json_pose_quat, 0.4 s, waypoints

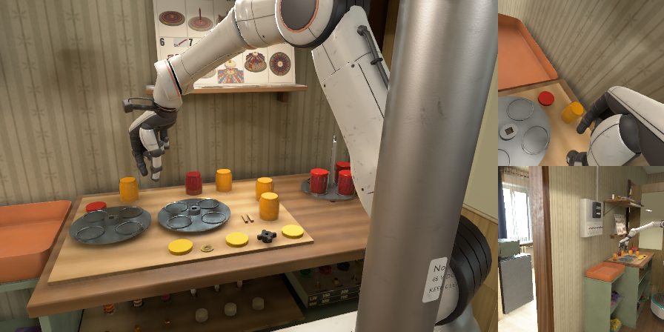R 697 323 127, -1 -1 -100, 90 44 -1, 19, tips 21 38 176, 23 95 178, 8 62 105, -14 57 94, -30 55 85. Base. Camera -219 321 443, 90 -28 -32, -30 -96 1
{"arm": {"position": [0.697, 0.323, 0.127], "rotation": [0.000, 0.531, 0.848, -0.008], "gripper": 0.019, "thumb": [0.021, 0.038, 0.176], "index": [0.023, 0.095, 0.178], "middle": [0.008, 0.062, 0.105], "ring": [-0.014, 0.057, 0.094], "little": [-0.030, 0.055, 0.085]}, "base": [0.000, 0.000, 0.000]}

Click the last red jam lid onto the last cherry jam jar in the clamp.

{"arm": {"position": [0.745, 0.455, 0.085], "rotation": [0.001, 0.418, 0.908, 0.002], "middle": [0.009, 0.062, 0.105]}}
